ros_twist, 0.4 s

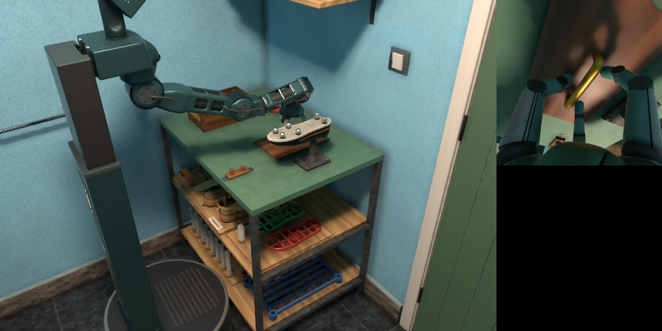R 656 13 42, 0 0 -100, 2 -100 0, 58, tips 0 -19 153, 40 23 153, -40 23 152. Base. Camera -256 -1260 913, 40 73 -55, 86 -51 -5

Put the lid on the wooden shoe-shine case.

twist: {linear: {x: 0.000, y: 0.000, z: 0.000}, angular: {x: 0.00, y: 0.00, z: 0.00}}
gripper: {position: 0.031}
thumb: {thumb_x: 0.000, thumb_y: 0.046, thumb_z: -0.017}
index: {index_x: -0.022, index_y: -0.012, index_z: 0.004}
middle: {middle_x: 0.023, middle_y: -0.013, middle_z: 0.004}
cmd_vel: {linear: {x: 0.000, y: 0.000}, angular: {z: 0.000}}
